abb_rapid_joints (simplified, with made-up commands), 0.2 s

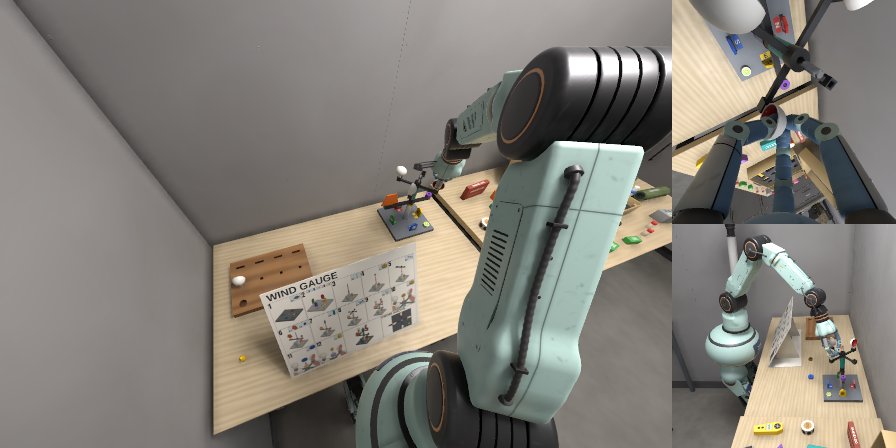R joints 29 28 96 -9 28 24, 528 -327 258, 31 -30 -90, 64 -64 43, 2, tips 0 -9 146, 6 4 147, -10 4 146. Torso joints 305. Base. Camera 43 189 771, 60 -17 -78, -27 -96 0
MoveAbsJ [29.0,27.6,95.6,-9.5,27.6,24.4], v10, fine, tool0;
g_MoveTo 2.3;
Set_thumb [0.0,-9.2,146.5];
Set_index [6.4,4.2,146.7];
Set_middle [-9.5,4.4,145.8];
Set_torso [304.9];
Set_base [0.0,0.0,0.0];

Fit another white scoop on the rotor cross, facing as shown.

MoveAbsJ [27.2,27.1,96.3,-17.0,29.4,39.4], v150, fine, tool0;
g_MoveTo 0.0;
Set_thumb [1.0,0.8,141.5];
Set_index [-1.7,-6.5,139.8];
Set_middle [-5.2,-3.3,141.7];
Set_base [-0.2,0.0,0.0];
